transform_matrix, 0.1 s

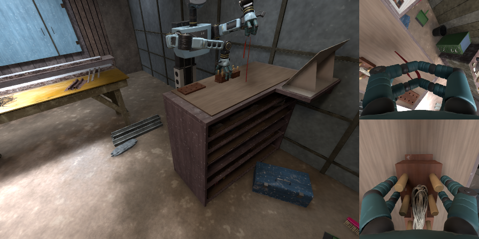R 415 3 929, 0 0 -100, -100 -1 0, 83, tips 18 -49 131, 19 50 131, -19 50 131, -19 -49 131. L 585 52 1209, 47 -17 -87, 65 -60 47, 0, tips 19 3 110, 19 -6 110, -19 -5 109, -19 5 109. Base. Camera 1291 -927 1403, -71 41 -57, 54 83 -8
right matrix: 0.013 -1.000 -0.003 0.415 -1.000 -0.013 -0.002 0.003 0.002 0.003 -1.000 0.929; gripper: 0.083; thumb: 0.018 -0.049 0.131; index: 0.019 0.050 0.131; middle: -0.019 0.050 0.131; ring: -0.019 -0.049 0.131
left matrix: 0.599 0.650 0.468 0.585 0.783 -0.599 -0.171 0.052 0.169 0.469 -0.867 1.209; gripper: 0.000; thumb: 0.019 0.003 0.110; index: 0.019 -0.006 0.110; middle: -0.019 -0.005 0.109; ring: -0.019 0.005 0.109
base: 0.000 0.000 0.000

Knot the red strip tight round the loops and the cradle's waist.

right matrix: 0.013 -1.000 -0.003 0.415 -1.000 -0.013 -0.002 0.004 0.002 0.003 -1.000 0.929; gripper: 0.076; thumb: 0.018 -0.045 0.131; index: 0.019 0.046 0.131; middle: -0.019 0.046 0.131; ring: -0.019 -0.044 0.131
left matrix: 0.599 0.650 0.468 0.585 0.783 -0.599 -0.171 0.052 0.169 0.468 -0.867 1.208; thumb: 0.019 -0.011 0.096; index: 0.019 0.014 0.088; middle: -0.019 0.015 0.088; ring: -0.019 -0.015 0.088
